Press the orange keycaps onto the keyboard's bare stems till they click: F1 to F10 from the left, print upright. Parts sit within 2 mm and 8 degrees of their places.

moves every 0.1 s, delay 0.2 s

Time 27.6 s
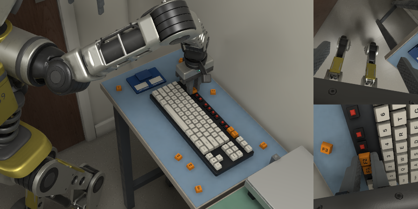C549 R528753486502600505415504447017e508647437 L440710539500600500587500450110e373669559

R500514500
hold
R500515500
R500516500
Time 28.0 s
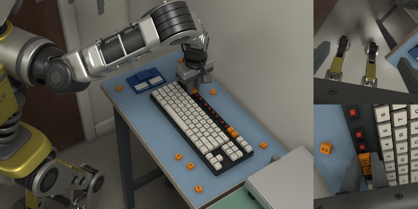C549 R528753486502600505416504447017e508647437 L440710539500600500587500450110e373669559

R500517500
hold
R500517500
hold
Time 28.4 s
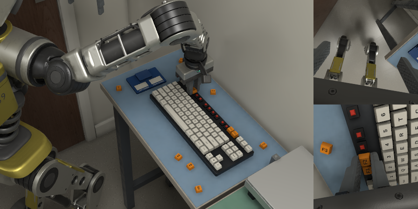C549 R528753486502600505416504447017e508647437 L440710539500600500587500450110e373669559

hold
hold
R500511499
R500506498
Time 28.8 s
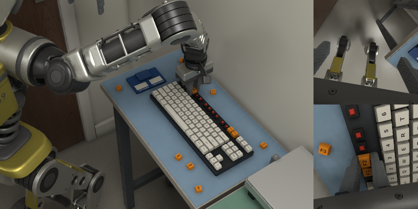C549 R528754486502600504416504447017e508648438 L440710539500600500587500450110e373669559

R502502501500500500510
hold
hold
R500502499500500500500
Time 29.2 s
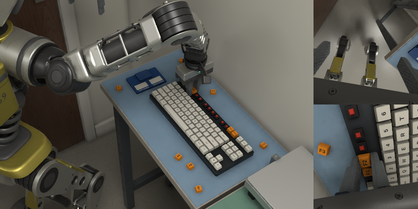C549 R528754486501600504416503447018e508648438 L440710539500600500587500450110e373669559

hold
R500502500500500500490
R500499499
R501491497498500501500
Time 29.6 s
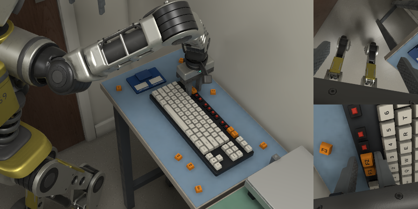C549 R528754486501600504416503447027e508648438 L441710539500600500587500450110e373669559

R502487496496500501500
R501493498
R500503499
R501509500
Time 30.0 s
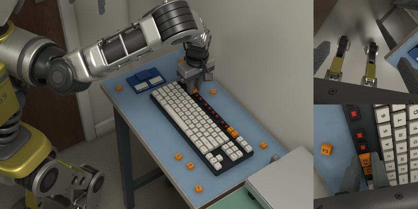C549 R528751485500600501416500447018e508646437 L441710539500600500587500450110e373669559

R500509500
R500509500
R500508500
hold
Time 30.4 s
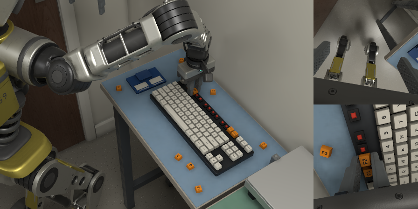C549 R528754485500600500416500447018e508647438 L441710539500600500587500450110e373669559

hold
R500506501
hold
R500508501
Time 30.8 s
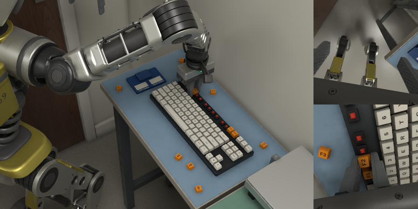C549 R528755485500600500416500446018e509648439 L440710539500600500587500450110e373669559

hold
hold
R500510501
hold
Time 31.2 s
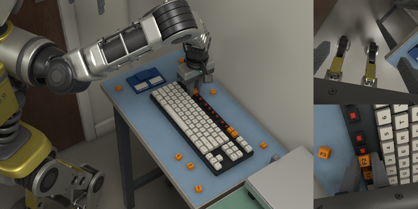C549 R528755485500600500416500446018e509648439 L440710539500600500587500450110e373669559

R500512501
hold
hold
R499514501
hold
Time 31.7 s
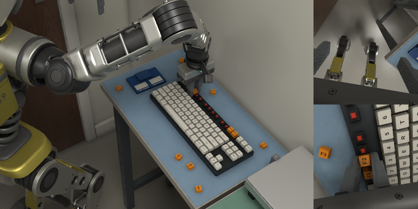C549 R528755485500600500416500446018e509648439 L440710539500600500587500450110e373669559

R499516502
hold
hold
hold
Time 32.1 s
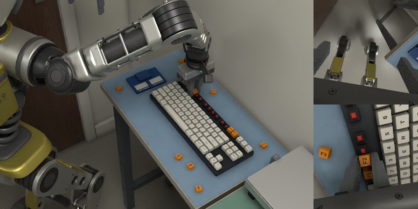C549 R528755485500600500416500446018e509648439 L440710539500600500587500450110e373669559

R498518501
hold
R497520502
hold
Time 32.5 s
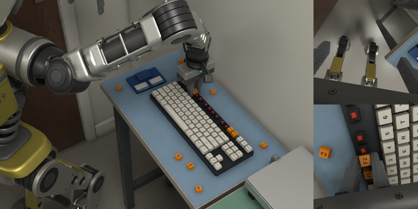C549 R528755485500600500416500446018e509648440 L440710539500600500587500450110e373669559

hold
R497522502501501501500
hold
R496524502
hold
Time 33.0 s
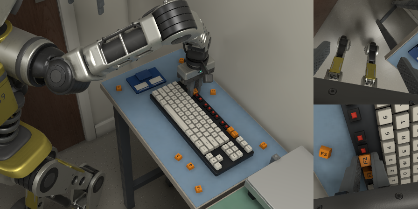C549 R528755485500600500416500446018e509649440 L440710539500600500587500450110e373669559

hold
R502503502500500501500
hold
R502503502500500499500
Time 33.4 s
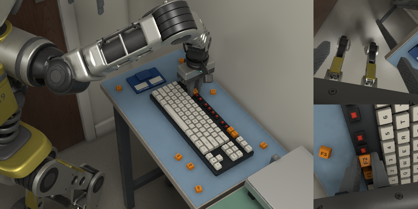C549 R528755485500600500416500446018e509649440 L440710539500600500587500450110e373669559

hold
R502503501 L502501500
hold
R500503501501500499500 L500502501
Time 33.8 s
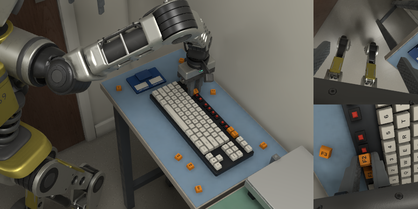C549 R529755485499600499416499446018e509648440 L440710539500600500587500451110e372669559

R500501501502500499500
R500491501
R500482501 L500500500
R500485500
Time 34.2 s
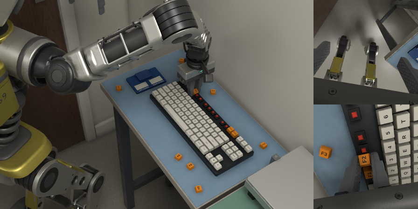C549 R529755485500600500416500446018e509648439 L441710539500600500587500450110e373669559

R500495499
R500500500
hold
R500500500500500500495
